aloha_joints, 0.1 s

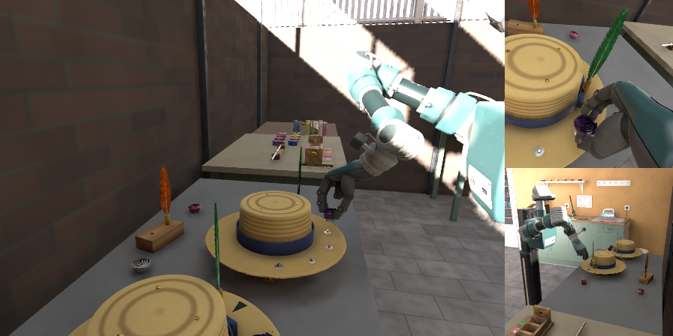R joints 116 13 -111 133 -110 92 -14, 402 38 124, 20 23 -95, 77 -64 0, 26, tips 16 26 124, 24 67 125, 6 67 125, -10 43 56, -22 42 51. Torso joints 610. Base. Camera 361 758 433, 30 -91 -28, -95 -32 0
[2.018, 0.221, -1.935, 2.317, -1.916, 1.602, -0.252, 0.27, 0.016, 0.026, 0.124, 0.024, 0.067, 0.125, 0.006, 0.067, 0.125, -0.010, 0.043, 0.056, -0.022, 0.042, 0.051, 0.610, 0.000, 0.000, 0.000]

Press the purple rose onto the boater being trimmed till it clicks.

[2.015, 0.221, -1.938, 2.312, -1.921, 1.600, -0.255, 0.12, 0.017, 0.037, 0.121, 0.023, 0.062, 0.124, 0.006, 0.062, 0.123, -0.010, 0.043, 0.055, -0.022, 0.042, 0.051, 0.610, 0.000, 0.000, 0.000]
